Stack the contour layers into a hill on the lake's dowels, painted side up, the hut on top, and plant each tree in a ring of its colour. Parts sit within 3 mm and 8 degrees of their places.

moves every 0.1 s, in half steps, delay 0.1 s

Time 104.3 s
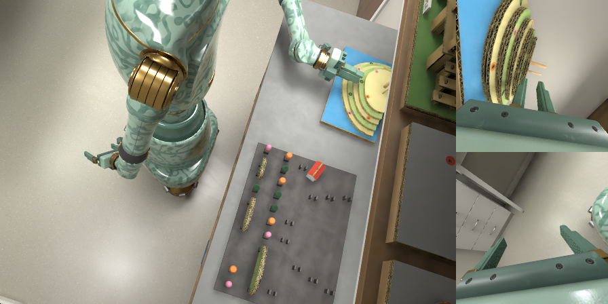C569 R406865383432553550573547550110e459766348 L642754418592510462514401508020e573737508

L484496499466498542500
L486498498465496544500
L486500495466494545500
L488502492467492548500
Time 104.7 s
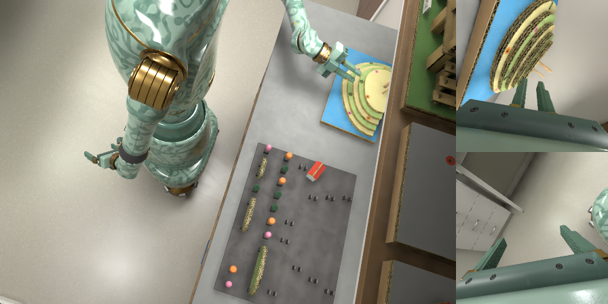C569 R406865384432553550573547550110e459766348 L639754418587529460543415531020e573735510

L488502489468490547500
L488504489471488546500
L485506486472488548500
L482506484472486548505
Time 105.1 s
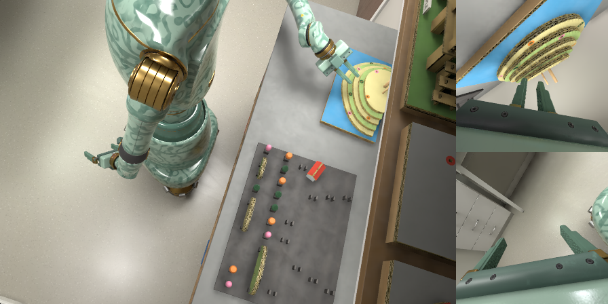C569 R406865384432553550573547550110e459766348 L637755416577548457564443552020e575735508

L481506482474484546500
L481504480475482548505
L481502477476478549500
L478502474476478549504
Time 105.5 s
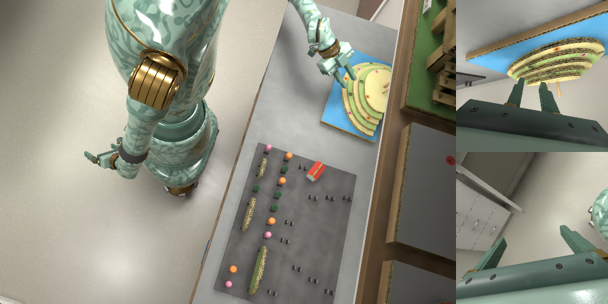C569 R406865384432553550573547550110e459766348 L633756412563564456570479569030e577735503

L476502473479476546500
L473500470479474546503
L472498466479472546500
L472498463482470546500
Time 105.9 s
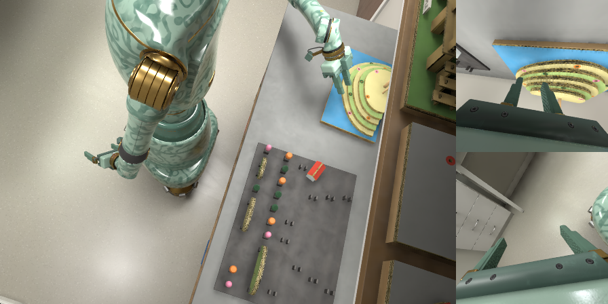C569 R406865384432553550573547550110e459766348 L628757406548576455557513581037e580736495

L470498462483468545500
L469498460485468543500
L466498457486466544500
L466496455488464543500
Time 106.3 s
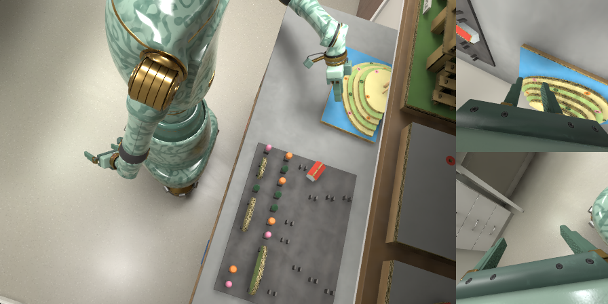C569 R406865383432553550573547550110e459766348 L621756397533583455528537589037e582735485

L464496453489462541500e505498445
L463496452490462540500e504500446
L461494451490460540500e502496448
L461496448493460540500
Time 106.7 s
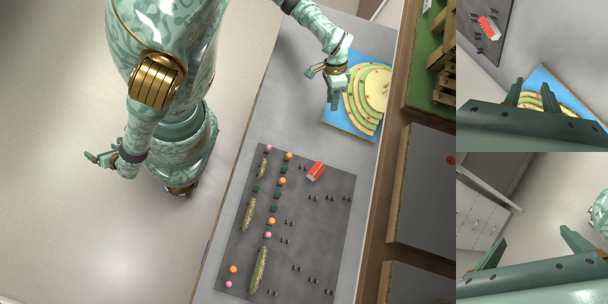C569 R406866384432553550573547550110e459766348 L613756386518588456485547587037e583735474

L460494446493458540500
L460494446493458537500
L458494445493456537500
L458494445493456537500
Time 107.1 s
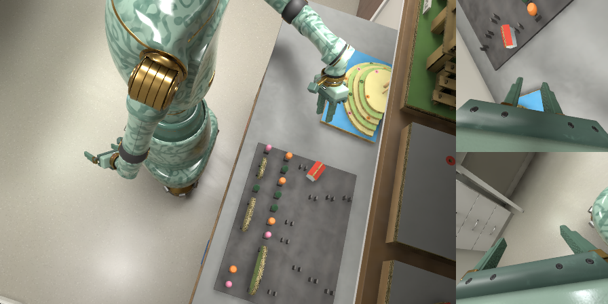C569 R406865383432553550573547550110e459766349 L605755376509589456452543577037e582733463

L457494444494456536500
L455496442496454534500e485500448
L457496441496454534500e482502448
L458496442496454534500e481500450
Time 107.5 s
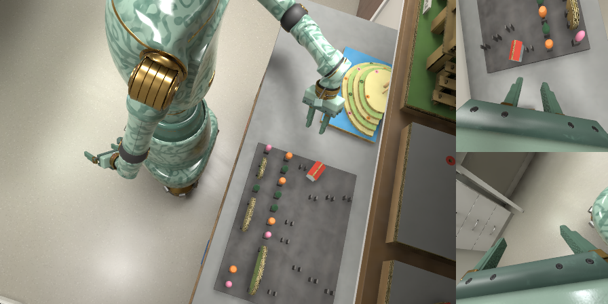C569 R406865384432553550573547550110e459766348 L596754364501589455421529554037e580732453

L458494442496454534500
L458494445496456531500
L464494453497462527500
L472496463498470520500
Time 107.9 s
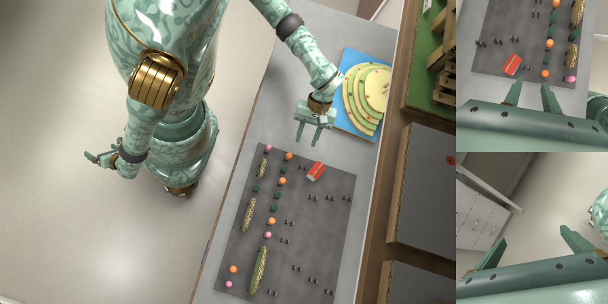C569 R406865383432553550573547550110e459766349 L587753352496588452403509524037e576732444

L481496474498478514500
L488498483499486510500
hold
hold
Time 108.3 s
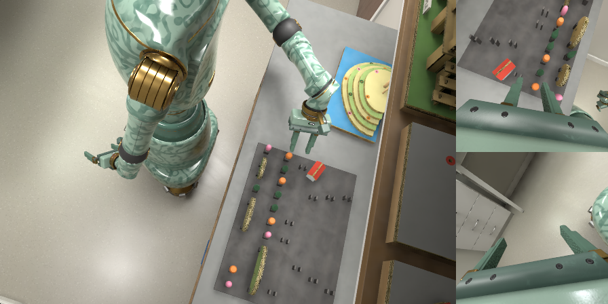C569 R406865383432553550573547550110e459766349 L584753347495587451401500510037e574731440

hold
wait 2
B501497499
B502490496
L499500499 B505479491
